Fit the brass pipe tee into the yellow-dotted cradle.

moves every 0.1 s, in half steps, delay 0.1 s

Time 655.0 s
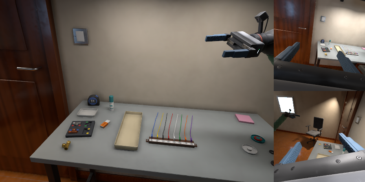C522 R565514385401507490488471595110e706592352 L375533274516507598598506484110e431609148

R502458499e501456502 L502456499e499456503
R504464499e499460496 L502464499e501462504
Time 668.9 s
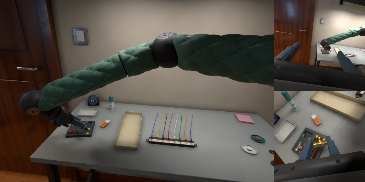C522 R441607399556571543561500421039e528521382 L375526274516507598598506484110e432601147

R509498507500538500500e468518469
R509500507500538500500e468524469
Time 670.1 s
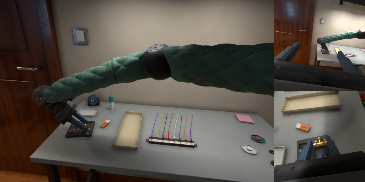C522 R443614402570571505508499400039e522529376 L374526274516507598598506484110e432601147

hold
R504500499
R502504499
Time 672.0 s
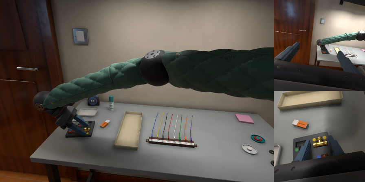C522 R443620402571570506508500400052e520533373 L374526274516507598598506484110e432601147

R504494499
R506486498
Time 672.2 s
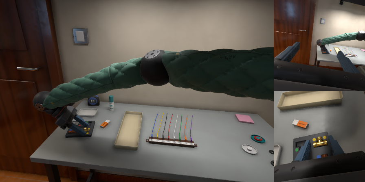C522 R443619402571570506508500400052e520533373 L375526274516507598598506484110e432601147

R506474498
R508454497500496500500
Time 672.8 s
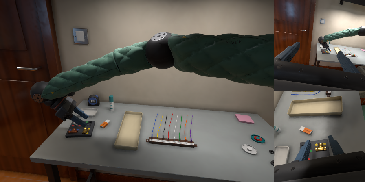C522 R446603401569571515520501402052e526514381 L375526274516507598598506484110e432601147

R524452485498486501500e507466508
R520468491498492501500e500476500
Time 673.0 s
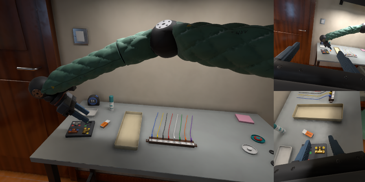C522 R448599399568571518525501403052e527511382 L375526274516507598598506484110e432601147

R513482494e486490490
hold
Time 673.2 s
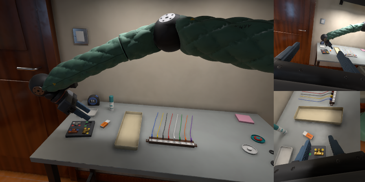C522 R450596398568571519527500404052e530505383 L375526274516507598598506484110e432601147

R503494497500500500500
R504496499
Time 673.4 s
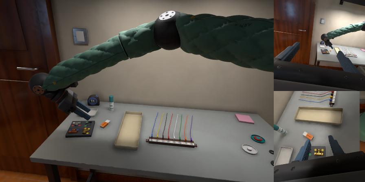C522 R450596398568571519527500404052e530505383 L374526274516507598598506484110e431601147

hold
R504496501
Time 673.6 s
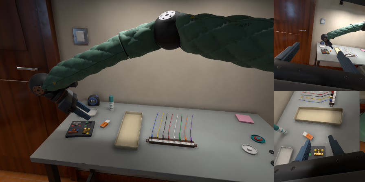C522 R450596398568571519527500404052e530505383 L375526274516507598598506484110e432601147

hold
hold
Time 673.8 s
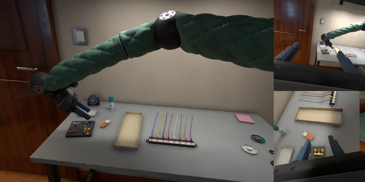C522 R450596398568571519527500404052e530505383 L375526274516507598598506484110e432601147

hold
hold
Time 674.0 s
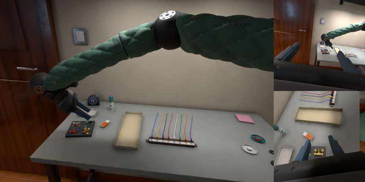C522 R450596398568571519527500404052e530505383 L375526274516507598598506484110e432601147

hold
hold
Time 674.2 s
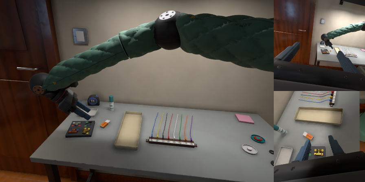C522 R450596398568571519527500404052e530505383 L375526274516507598598506484110e432601147

hold
hold
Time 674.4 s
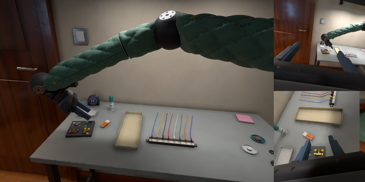C522 R450596398568571519527500404052e530505383 L375526274516507598598506484110e432601147

done
